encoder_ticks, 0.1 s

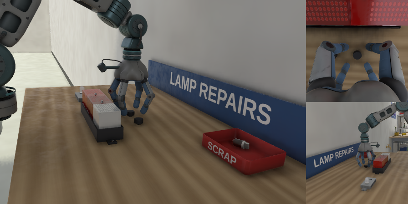R joints 36 -47 22 101 0 57 -37, 576 -22 881, 0 0 -100, 67 74 0, 71, tips 0 -45 158, 46 0 158, 0 46 158, -46 0 157. Torso joints 528. Base. Camera 340 -815 1130, 36 90 -27, 93 -36 5
2460,1509,2296,3202,2044,2696,1632,71,0,-45,158,46,0,158,0,46,158,-46,0,157,528,0,0,2048

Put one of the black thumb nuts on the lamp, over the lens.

2461,1507,2306,3211,2044,2676,1632,55,0,-34,155,29,0,153,0,29,153,-30,0,153,528,0,0,2048
